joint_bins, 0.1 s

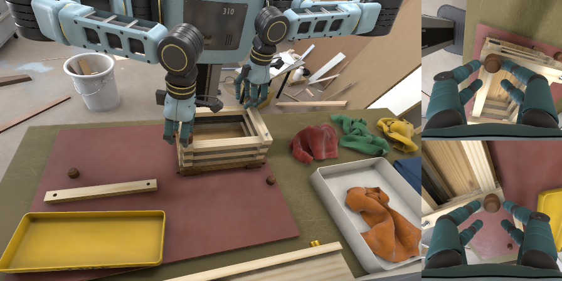R joints 102 41 -94 107 -81 91 -97, 446 -133 163, 0 0 -100, 95 -31 0, 34, tips 19 -25 131, 19 25 131, -19 24 131, -19 -24 131. L joints 112 41 -99 133 -74 83 106, 311 91 163, 0 0 -100, 96 27 0, 34, tips 18 25 131, 19 -25 131, -19 -24 131, -19 24 131. Torso joints 663. Base. Camera 790 -162 551, -62 20 -76, 17 98 12

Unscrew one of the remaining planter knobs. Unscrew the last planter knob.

131 127 125 129 130 126 174 77 128 128 128 128 128 128 128 128 128 128 128 128 126 129 131 132 126 130 87 76 128 128 128 128 128 128 128 128 128 128 128 128 127 128 128 128
